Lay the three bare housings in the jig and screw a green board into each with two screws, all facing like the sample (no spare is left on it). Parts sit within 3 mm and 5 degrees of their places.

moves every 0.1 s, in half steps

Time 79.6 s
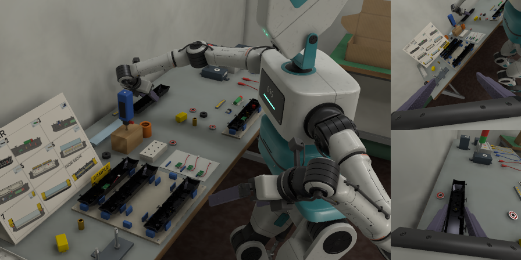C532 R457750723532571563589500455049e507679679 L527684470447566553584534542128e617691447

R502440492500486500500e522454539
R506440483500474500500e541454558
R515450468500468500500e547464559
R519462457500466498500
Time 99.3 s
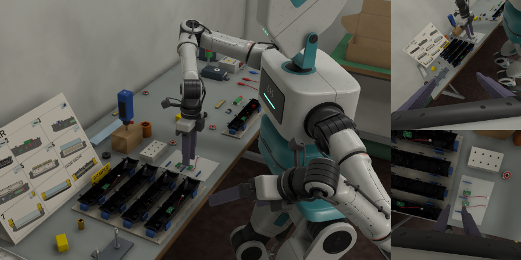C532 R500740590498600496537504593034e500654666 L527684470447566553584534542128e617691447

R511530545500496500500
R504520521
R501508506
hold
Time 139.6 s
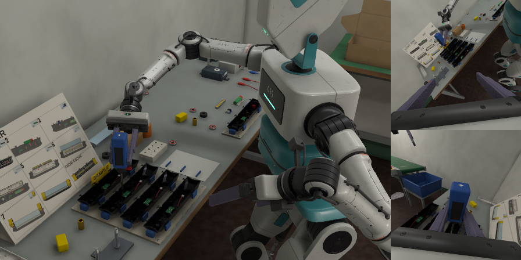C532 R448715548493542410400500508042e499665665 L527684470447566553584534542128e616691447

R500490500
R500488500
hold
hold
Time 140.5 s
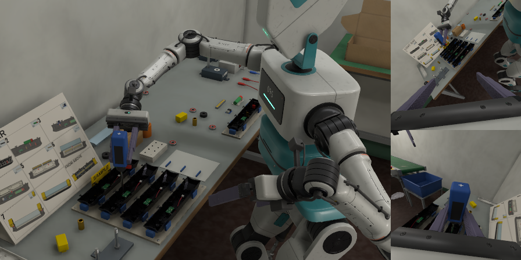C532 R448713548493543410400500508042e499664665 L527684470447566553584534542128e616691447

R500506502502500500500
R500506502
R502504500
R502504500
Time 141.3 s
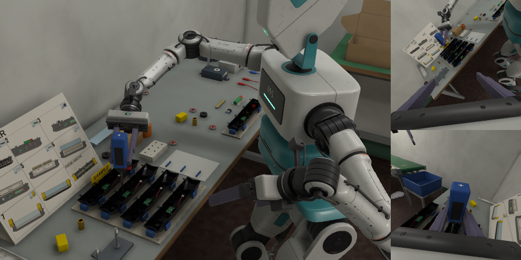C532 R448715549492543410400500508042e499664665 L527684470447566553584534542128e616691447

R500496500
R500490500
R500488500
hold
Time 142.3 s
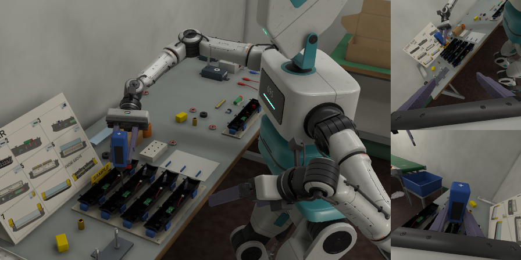C532 R448713549493544410400500508042e499663665 L527684470447566553584534542128e616691447

R500504498
R500506498
R500504498
R500504500
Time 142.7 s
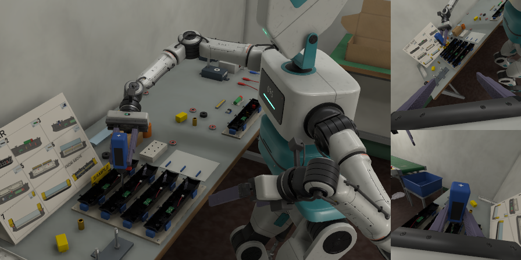C532 R448715548493543410400501508042e498664664 L527684470447566553584534542128e616691447

R500502500
hold
hold
R500502500
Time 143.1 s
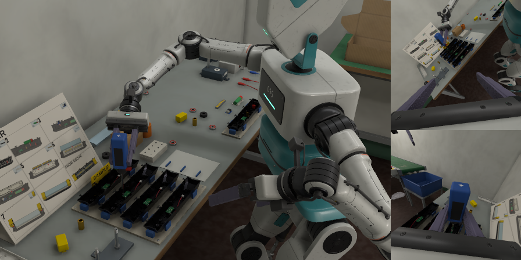C532 R448715548493543410400501508042e498665664 L527684470447566553584534542128e616691447

R500504500
hold
R500506500
hold
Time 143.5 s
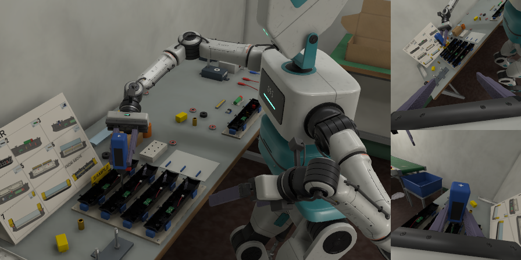C532 R448715548493543410400501508042e498665664 L527684470447566553584534542128e616691447

hold
R500508502
hold
R502508502502500498500
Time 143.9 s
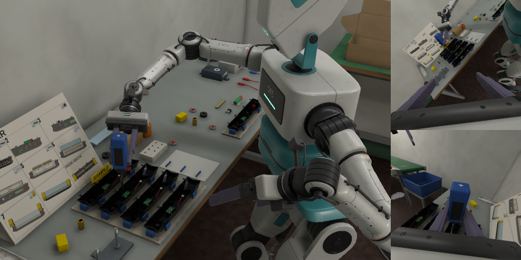C532 R448715548493543410400500508042e498665664 L527684470447566553584534542128e616691447

R502508500
hold
R502510498
hold
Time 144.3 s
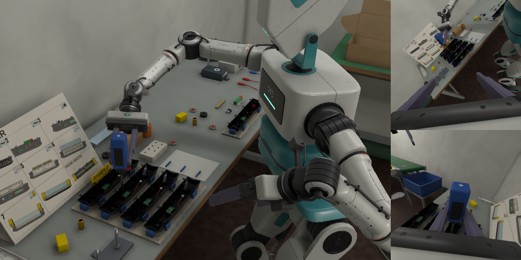C532 R448715548493543410400501508042e498665664 L527684470447566553584534542128e616691447

hold
hold
R502510500
hold
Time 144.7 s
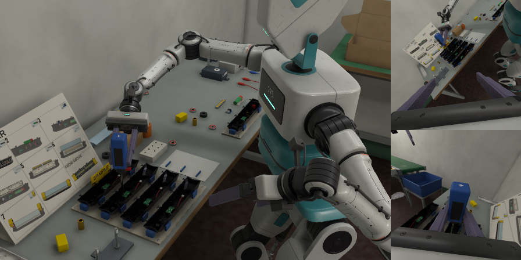C532 R448715548493543410400501508042e498665664 L527684470447566553584534542128e616691447

hold
hold
hold
hold
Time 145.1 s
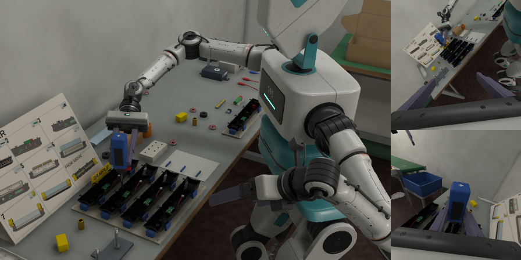C532 R448715548493543410400501508042e498665664 L527684470447566553584534542128e616691447

hold
hold
hold
hold
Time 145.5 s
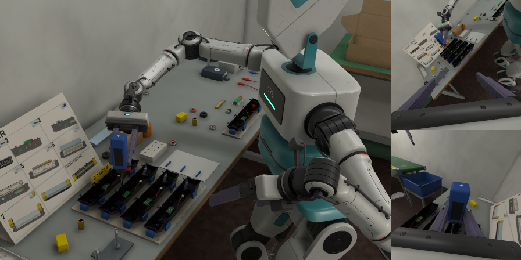C532 R448715548493543410400501508042e498665664 L527684470447566553584534542128e616691447

hold
hold
hold
R502510500
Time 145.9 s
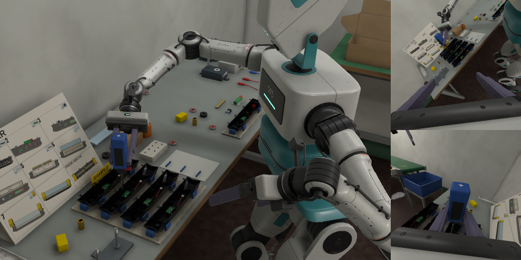C532 R448715548493543410400501508042e498665664 L527684470447566553584534542128e616691447

hold
R502512500
hold
hold
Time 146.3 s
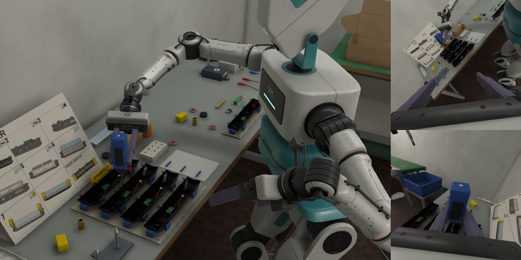C532 R448715548493543410400501508042e498665664 L527684470447566553584534542128e616691447

hold
hold
hold
hold
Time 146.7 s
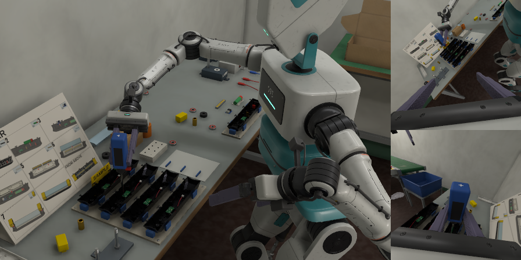C532 R448715548493543410400501508042e498665664 L527684470447566553584534542128e616691447

R502512500502498498500
hold
hold
hold
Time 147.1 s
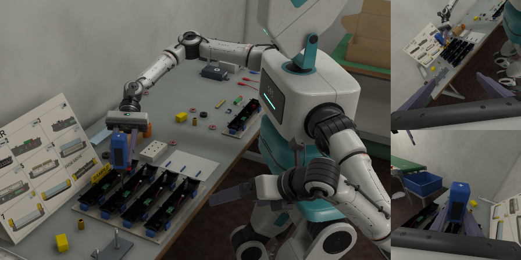C532 R448715548494544410400501508042e498665664 L527684470447566553584534542128e616691447

hold
hold
hold
hold
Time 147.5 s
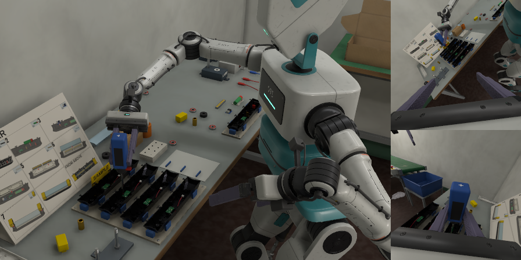C532 R448715548494543410400501508042e498665664 L527684470447566553584534542128e616691447

R502512500
hold
hold
R502512500
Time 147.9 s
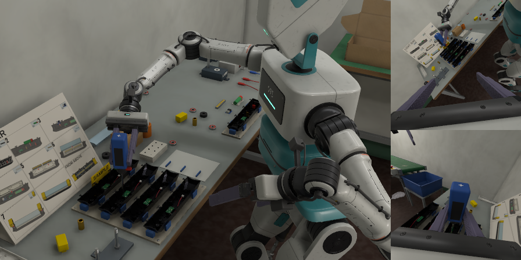C532 R448715548493544410400501508042e498665664 L527684470447566553584534542128e616691447

hold
R502514500
hold
hold
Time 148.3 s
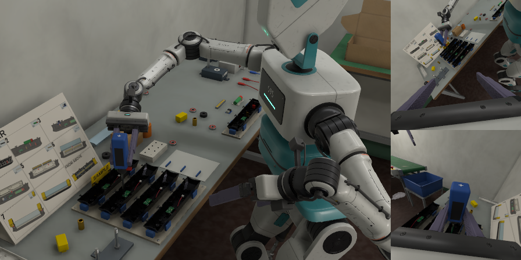C532 R448715548494543410400501507042e498665664 L527684470447566553584534542128e616691447

hold
hold
hold
hold
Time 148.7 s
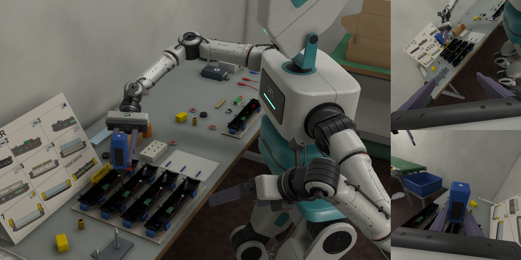C532 R448715548493543410400500508042e498665664 L527684470447566553584534542128e616691447

hold
hold
hold
hold
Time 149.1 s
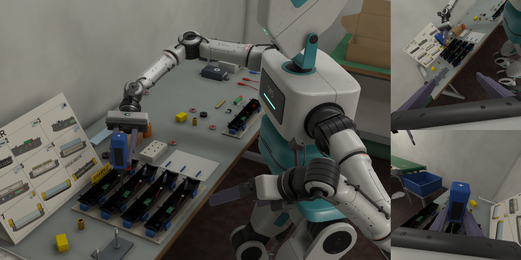C532 R448715548493543410400500508042e498665664 L527684470447566553584534542128e616691447

hold
hold
hold
hold
